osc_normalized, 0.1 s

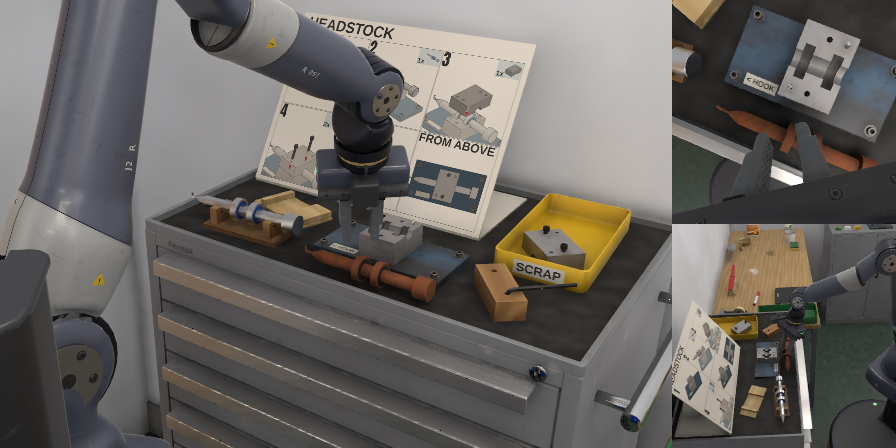R 394 -344 71, 31 -6 -95, -5 -100 4, 25. Base. Camera -567 -170 526, 90 -13 -42, -14 -99 2

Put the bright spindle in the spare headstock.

[0.063, 0.055, 0.008, 0.027, 0.041, -0.229, 0.54, 0.000, 0.000, 0.000]
